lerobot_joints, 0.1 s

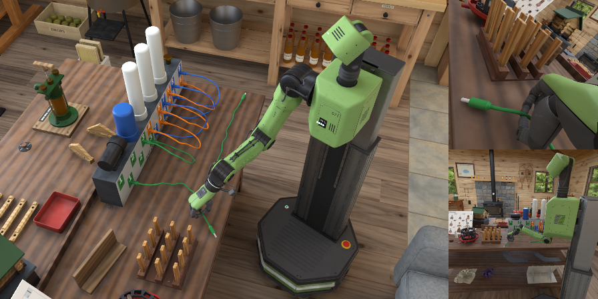R joints 4 15 105 -72 28, 516 -268 821, 7 3 -100, 92 -39 6, 0, tips 17 36 106, 20 50 108, 6 43 69, -10 40 61. Torso joints 726. Base. Camera 1197 396 2345, -50 -40 -76, -63 78 0
{"j1.pos": 4.1, "j2.pos": 15.0, "j3.pos": 105.3, "j4.pos": -71.6, "j5.pos": 28.2, "grip.pos": 0, "thumb_x.pos": 17.4, "thumb_y.pos": 35.9, "thumb_z.pos": 106.4, "index_x.pos": 20.0, "index_y.pos": 50.4, "index_z.pos": 107.8, "middle_x.pos": 6.4, "middle_y.pos": 43.3, "middle_z.pos": 68.7, "ring_x.pos": -9.7, "ring_y.pos": 40.4, "ring_z.pos": 60.5, "t1.pos": 726.3, "forward.pos": 0.0, "left.pos": 0.0, "turn_left.pos": 0.0}

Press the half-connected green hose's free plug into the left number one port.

{"j1.pos": 3.8, "j2.pos": 18.1, "j3.pos": 103.5, "j4.pos": -72.4, "j5.pos": 30.0, "grip.pos": 0, "thumb_x.pos": 18.2, "thumb_y.pos": 46.4, "thumb_z.pos": 101.5, "index_x.pos": 21.0, "index_y.pos": 40.2, "index_z.pos": 101.7, "middle_x.pos": 6.4, "middle_y.pos": 43.3, "middle_z.pos": 65.8, "ring_x.pos": -9.8, "ring_y.pos": 40.4, "ring_z.pos": 58.0, "t1.pos": 726.3, "forward.pos": 0.1, "left.pos": 0.0, "turn_left.pos": 0.0}
